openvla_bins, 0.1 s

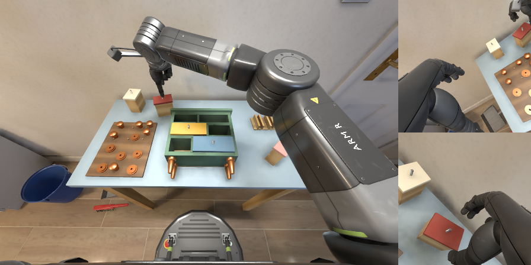R -153 -182 537, 0 61 79, -24 -77 59, 66, tips 15 6 124, 23 87 126, 7 87 126, -10 40 66, -21 39 60. L -416 -96 198, 0 60 80, 0 80 -60, 96, tips 15 12 123, 21 -106 124, 4 -106 125, -13 -107 122, -28 -104 102. Base. Head 0 46. Camera 468, 0 -60 -80

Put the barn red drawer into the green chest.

127 130 133 128 128 127 176 128 128 128 128 128 128 128 128 128 128 128 128 128 128 128 128 128 128 128 128 128 255 128 128 128 128 128 128 128 128 128 128 128 128 128 128 128 128 128 128 128 128
